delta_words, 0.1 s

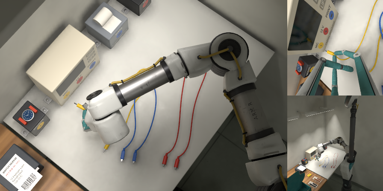R -189 1362 353, -35 85 38, 58 52 -62, 32, tips 0 54 154, 6 -1 196, -8 2 197. Base. Camera 2263, 0 96 28, 100 0 0

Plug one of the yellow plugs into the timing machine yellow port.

R left 16 down 10 away 13 cw 6 open 1t500499500i485501495m514496495 B500500500
